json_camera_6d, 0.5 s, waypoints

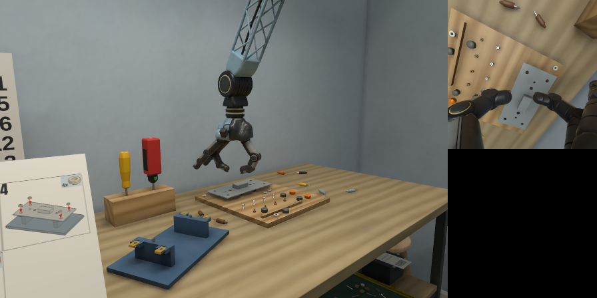R 35 73 1048, 0 98 18, -90 -8 43, 37, tips 0 -31 158, 30 125 157, 0 29 160, -30 125 157. Camera 349, -2 -99 -17
{"arm": {"position": [0.035, 0.073, 1.048], "rotation": [-0.442, 0.158, -0.883, -0.897, -0.078, 0.435], "gripper": 0.037, "thumb": [0.000, -0.031, 0.158], "index": [0.030, 0.125, 0.157], "middle": [0.000, 0.029, 0.160], "ring": [-0.030, 0.125, 0.157]}}

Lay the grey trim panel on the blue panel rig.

{"arm": {"position": [0.056, 0.089, 1.126], "rotation": [-0.744, 0.127, -0.656, -0.669, -0.141, 0.730], "gripper": 0.037, "thumb": [0.000, -0.031, 0.158], "index": [0.030, 0.124, 0.158], "middle": [0.000, 0.030, 0.160], "ring": [-0.030, 0.125, 0.157]}}
